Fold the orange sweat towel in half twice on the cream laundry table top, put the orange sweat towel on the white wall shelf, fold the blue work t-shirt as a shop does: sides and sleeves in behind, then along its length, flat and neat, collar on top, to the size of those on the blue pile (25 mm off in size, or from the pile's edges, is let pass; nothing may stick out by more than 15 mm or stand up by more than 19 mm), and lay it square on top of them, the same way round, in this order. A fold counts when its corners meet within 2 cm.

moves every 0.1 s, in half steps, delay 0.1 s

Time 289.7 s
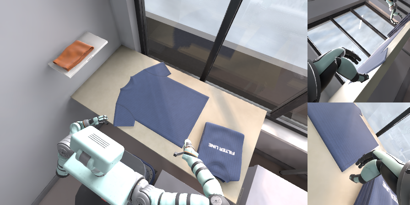C563 R543769305498600495524505597032t513517604i518561605m503561606e553676228 L397777356568566530439575474044t512489604i518432605m503433605e344767268

R484520521508482498500e503508532 L536524473498510505500e498498496
R485520519508482498500e506516526 L533524477498510505500e489494501
R487518518508482498500e504516522 L531522478498508505500e494496501
R487514515508486498500e504516518 L528520479497508504500e502500499
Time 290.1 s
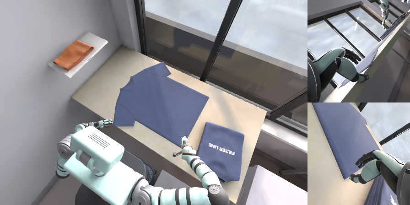C563 R540774310500600501509499600032t513517604i518561605m503561606e554678236 L406783351568569524434572477044t512489604i518432605m503433605e345767267

R493506508505492497500 L516510488e504502500
R496500502
L499498498
hold
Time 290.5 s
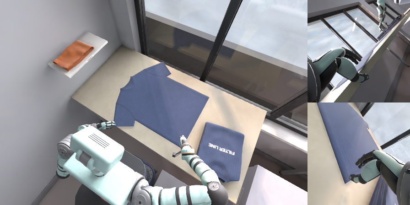C563 R539776312501600504504496600032t513517604i518561605m503561606e554680239 L409786348568570522433571478044t512489604i518432605m503433605e345767266

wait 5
R501506497
R502516495
R502518495501500502500 L499498498
R500518496
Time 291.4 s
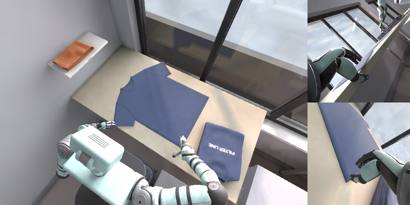C563 R539778311501600504504496600032t513517604i518561605m503561606e555681239 L409786348568570522433571478044t512489604i518432605m503433605e345767266

R500518496
R501516497
R501508497
hold
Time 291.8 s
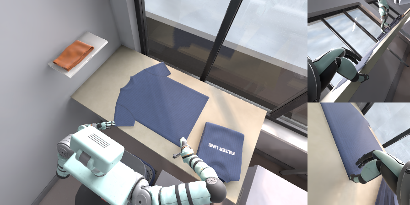C563 R540783311500600504504496600032t513517604i518561605m503561606e554681244 L409786348568570522433571478044t512489604i518432605m503433605e345767266

hold
hold
R499498498
R497500499
R497502499
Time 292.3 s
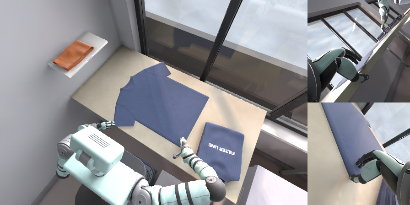C563 R540783311500600504504496600032t513517604i518561605m503561606e554681244 L409786348568570522433571478044t512489604i518432605m503433605e345767266

R499502498
R500502500
Rt500502501i500498501m500498500
R498502501t500508499i500496500m500496499
